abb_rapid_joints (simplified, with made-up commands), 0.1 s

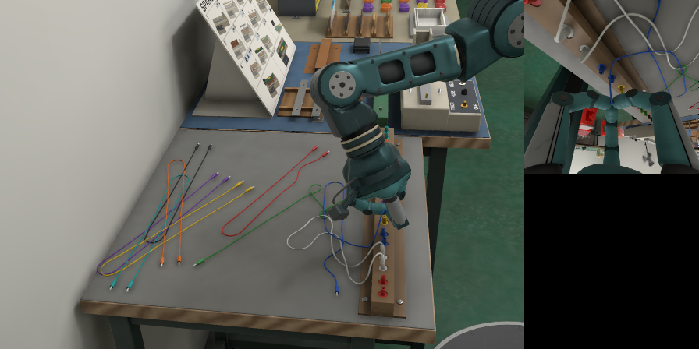R joints -23 17 67 29 -103 98, 353 138 65, -24 -33 -91, 44 -88 20, 0, tips 0 -9 136, 9 5 136, -5 3 136. Torso joints 833. Base. Camera 390 978 677, 16 -83 -54, -99 -16 -6
MoveAbsJ [-22.9,17.2,66.8,28.6,-102.7,97.7], v10, fine, tool0;
g_MoveTo 0.0;
Set_thumb [0.0,-8.7,136.0];
Set_index [9.0,5.2,136.3];
Set_middle [-4.8,2.8,135.5];
Set_torso [833.2];
Set_base [0.0,0.0,0.0];

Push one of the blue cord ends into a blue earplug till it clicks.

MoveAbsJ [-23.1,18.0,61.8,28.1,-98.6,95.6], v200, fine, tool0;
Set_thumb [0.0,-1.7,131.0];
Set_index [-1.0,-1.8,128.3];
Set_middle [2.2,-1.2,128.5];
